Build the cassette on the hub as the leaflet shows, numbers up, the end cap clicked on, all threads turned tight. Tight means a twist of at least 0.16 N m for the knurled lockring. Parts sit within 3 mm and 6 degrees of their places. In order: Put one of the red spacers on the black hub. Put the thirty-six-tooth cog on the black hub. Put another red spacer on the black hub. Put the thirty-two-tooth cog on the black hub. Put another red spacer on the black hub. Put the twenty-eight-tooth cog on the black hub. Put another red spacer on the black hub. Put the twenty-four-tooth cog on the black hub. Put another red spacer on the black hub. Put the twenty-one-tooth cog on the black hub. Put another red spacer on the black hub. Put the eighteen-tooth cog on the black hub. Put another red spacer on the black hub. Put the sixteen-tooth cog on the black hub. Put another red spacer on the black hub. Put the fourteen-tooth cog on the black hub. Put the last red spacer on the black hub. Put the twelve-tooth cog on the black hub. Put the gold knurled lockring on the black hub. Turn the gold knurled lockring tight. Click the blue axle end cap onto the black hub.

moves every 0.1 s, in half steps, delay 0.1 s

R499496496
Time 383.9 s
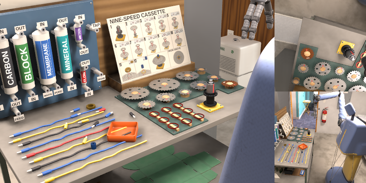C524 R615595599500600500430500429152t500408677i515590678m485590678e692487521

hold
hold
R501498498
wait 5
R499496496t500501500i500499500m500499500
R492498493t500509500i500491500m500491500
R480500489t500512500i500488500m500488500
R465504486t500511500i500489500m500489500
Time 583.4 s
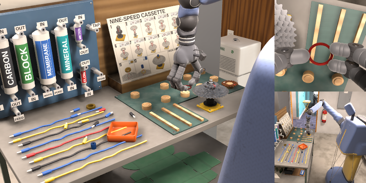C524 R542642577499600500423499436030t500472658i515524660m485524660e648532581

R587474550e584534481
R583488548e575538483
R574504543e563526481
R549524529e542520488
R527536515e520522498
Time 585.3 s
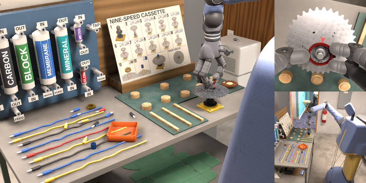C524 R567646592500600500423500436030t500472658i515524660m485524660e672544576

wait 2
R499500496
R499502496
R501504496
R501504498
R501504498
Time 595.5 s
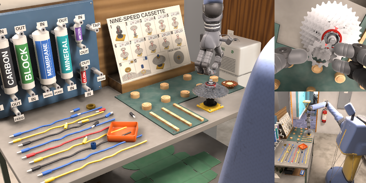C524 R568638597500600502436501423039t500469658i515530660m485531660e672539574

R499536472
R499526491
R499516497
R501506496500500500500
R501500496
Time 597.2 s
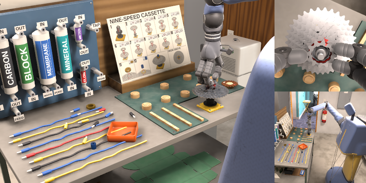C524 R568646592500600500437500423039t500469658i515530660m485531660e672543575

R501500498
R501502498
R501502496
R501502496
hold
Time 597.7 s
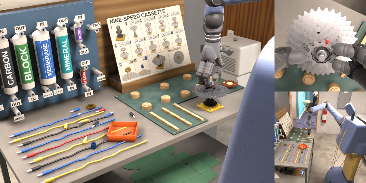C524 R568647592500600500437500422039t500469658i515530660m485531660e673543576

hold
R499496497
hold
Rt500502500i500499500
Rt500501500m500499500
Rt500499500i500501500m500501500
Rt500497500i500503500m500503500
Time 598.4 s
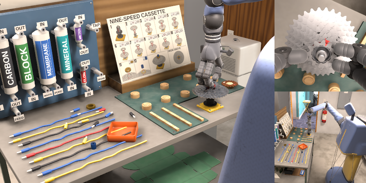C524 R568647593500600500437500422039t500469659i515530660m485531660e673543576

Rt500496500i500504500m500504501
Rm500503500
hold
Rt500498500m500501500
Ri500501500
hold
Ri500501501
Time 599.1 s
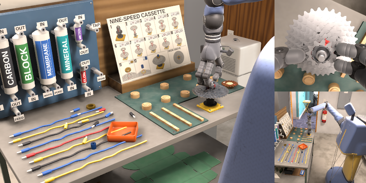C524 R568647593500600500437500422048t500464658i515534660m485534660e673543576

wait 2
R497482497
R492468497
R473460499e477470501
R449458502e451458507
R423460502e427448512
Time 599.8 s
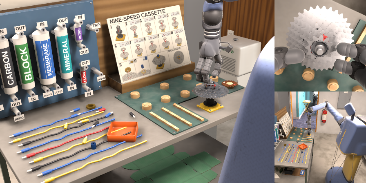C524 R566642593500600500437500422048t500464658i515535661m485534660e670540576

R406466505e411448515
R399474505e400454515
R395478505e401462514
R395482505e399468511
R393484507501502503500e398474510
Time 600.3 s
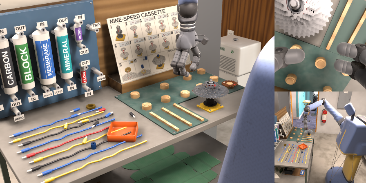C524 R541635595501600500437500422048t500464658i515535661m485534660e646526579

R391488506e396482508
R391492506e395488505
R393496505e399494505
R391496504503500503500e400498503
R397502500507500504500e410502500
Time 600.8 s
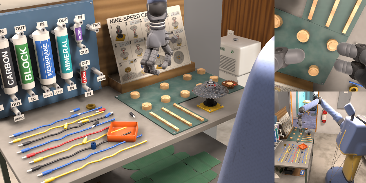C524 R512632597500600500437500423048t500464658i515535661m485534660e616519580

R398504498508500507500e415506497
R398508496510502508500e421508497
R400512497510502508500e421512497
R400516497510500509500e422516495
R399520498510500509500
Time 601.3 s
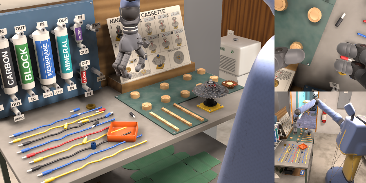C524 R485635597497600506436502423048t500464658i515535661m485534660e592519578

R399528500508500507500
R399534505507500504500
R402546510
R405554513e412570498
R420564514e422580502
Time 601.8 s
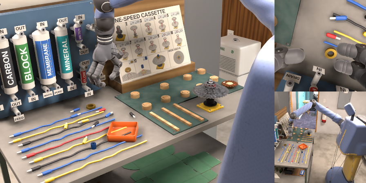C524 R458644599493599511436504423048t500464658i515535661m485534660e568526575

R437572513501502503500e433572499
R457566509
R477556507
R490542505
R497528503
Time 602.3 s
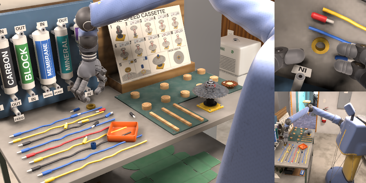C524 R442661602493599511435503424048t500464658i515535661m485534660e551541574

R500512500
hold
hold
hold
hold
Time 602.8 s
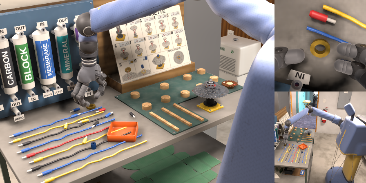C524 R442665603492599511435503424048t500464658i515535661m485534660e551544575

R501498498
hold
R503498499
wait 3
R498506499
R496518501
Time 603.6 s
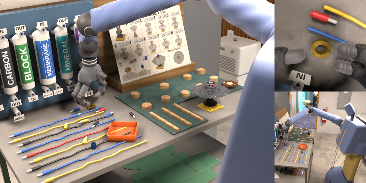C524 R442665603492599511435503424048t500464658i515535661m485534660e551544575

R495530503
R497532503
R499526502
R498516499
hold
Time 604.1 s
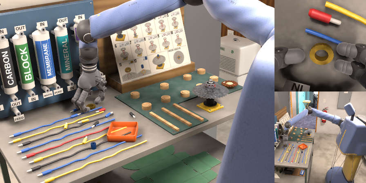C524 R441673604492599511435504424048t500464658i515535660m485534660e549549576

R501504498
hold
hold
Rt500508500i500492501m500495500
Rt500510500i500491501
Ri500496501m500495500
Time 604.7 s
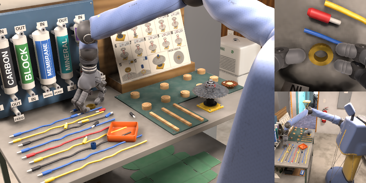C524 R441673604492599511435503424042t500467659i515531659m485533660e549550576

Rt500504500i500496501m500495500
Rt500497500i500501501m500495500
Rt500498500i500500501m500499500
Rt500502498i500498500m500499499
Rt500506497i500496499m500497498
